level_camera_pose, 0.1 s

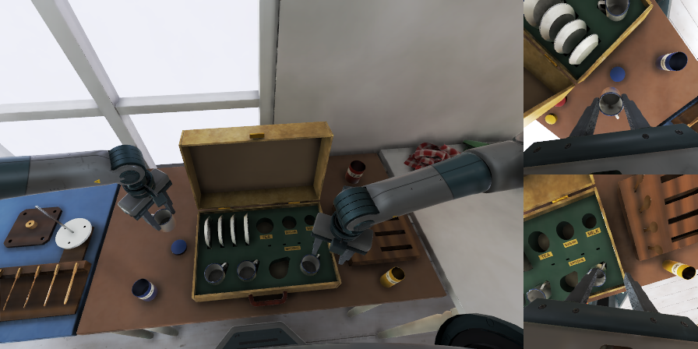R 188 693 244, 1 100 0, 93 0 -37, 64. L -298 687 353, 0 100 1, -50 1 -87, 52. Base. Head -5 53. Camera 803, 0 80 60, 100 0 0
R547673311501600500593500463064 L426672338500600501450501413052 B500500500 E500500

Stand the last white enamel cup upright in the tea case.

R564666316501600500599499489064 L439666326500600500422500438042
